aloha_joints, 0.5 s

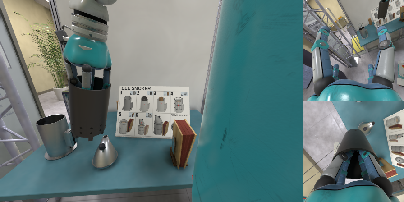R joints -59 147 64 127 -88 54 29, 380 -225 330, 30 4 -95, -62 -75 -23, 19, tips 0 -6 127, 15 0 129, 0 26 131, -16 0 130. L joints -6 42 46 113 -60 84 -121, 338 428 422, 56 -82 -14, -78 -57 26, 126, tips 0 73 123, 73 0 123, 0 -73 123, -73 0 123. Torso joints 573. Base. Head -60 20. Camera 121 -81 408, 47 -81 -34, -87 -50 0
[-0.100, 0.737, 0.800, 1.976, -1.042, 1.469, -2.115, 1.00, 0.000, 0.073, 0.123, 0.073, 0.000, 0.123, 0.000, -0.073, 0.123, -0.073, 0.000, 0.123, -1.034, 2.558, 1.120, 2.224, -1.539, 0.945, 0.514, 0.15, 0.000, -0.006, 0.127, 0.015, 0.000, 0.129, 0.000, 0.026, 0.131, -0.016, 0.000, 0.130, 0.573, 0.000, 0.000, 0.000, -1.048, 0.349]

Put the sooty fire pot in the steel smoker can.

[-0.100, 0.737, 0.800, 1.976, -1.042, 1.469, -2.115, 1.00, 0.000, 0.073, 0.123, 0.073, 0.000, 0.123, 0.000, -0.073, 0.123, -0.073, 0.000, 0.123, -1.034, 2.557, 1.120, 2.225, -1.539, 0.946, 0.514, 1.00, 0.000, -0.095, 0.108, 0.095, 0.000, 0.108, 0.000, 0.098, 0.106, -0.094, 0.000, 0.109, 0.573, 0.016, 0.000, 0.000, -1.047, 0.349]
